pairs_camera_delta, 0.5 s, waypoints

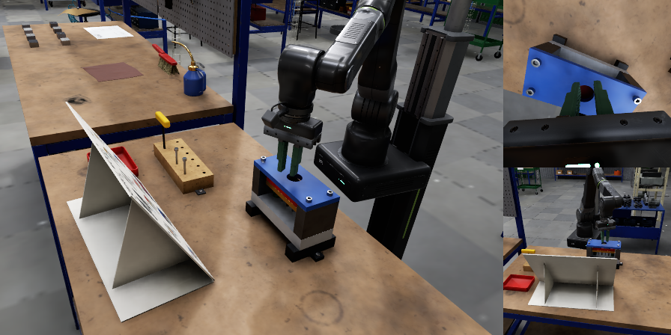R 79 0 874, -6 85 52, -84 -32 44, 19. Base. Camera 624, 6 -86 -51

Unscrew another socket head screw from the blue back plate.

position x=+28 y=+25 z=-40 rotation rx=-4.3 ry=+58.8 rz=+35.2 | base forward=+0 left=+0 turn_left=+0.0
